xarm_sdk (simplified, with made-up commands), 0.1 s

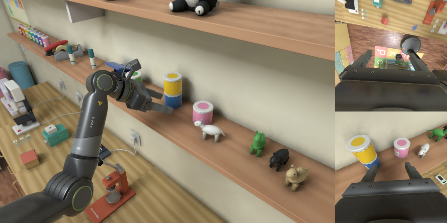R 773 -188 636, 75 -41 -52, -49 -87 -1, 80. L 395 565 770, 0 0 -100, 0 -100 0, 110. Camera 320 -597 1034, 62 53 -58, 64 -77 -3
right.set_servo_cartesian([773.0, -187.5, 636.1, -178.6, -58.5, -30.3])
right.set_gripper_position(620)
left.set_servo_cartesian([395.2, 564.5, 769.7, 179.9, 0.1, 0.0])
left.set_gripper_position(850)

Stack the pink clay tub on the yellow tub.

right.set_servo_cartesian([781.1, -215.7, 623.4, -179.4, -57.8, -38.2])
left.set_servo_cartesian([395.4, 563.8, 769.9, 179.9, 0.0, 0.0])
